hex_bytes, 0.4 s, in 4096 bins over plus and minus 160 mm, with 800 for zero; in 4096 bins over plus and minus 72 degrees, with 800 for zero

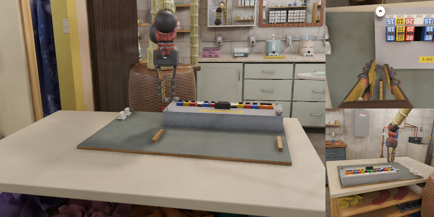R 9 282 1282, -1 100 0, 97 1 -23, 22. Camera 410, -1 25 97, 100 3 0

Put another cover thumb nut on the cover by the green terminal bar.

7E58178057FF8037F4E02
